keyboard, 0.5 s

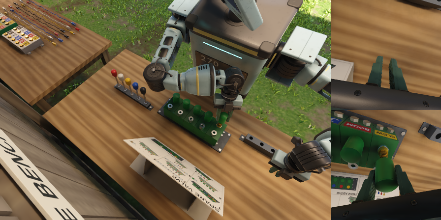R 242 731 397, -3 94 -33, 99 -1 -12, 35. L 405 734 158, -1 100 0, 80 1 -60, 14. Base. Camera 904, -3 85 52, 100 3 0

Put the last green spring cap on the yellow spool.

R> f9 s1 i2 x35
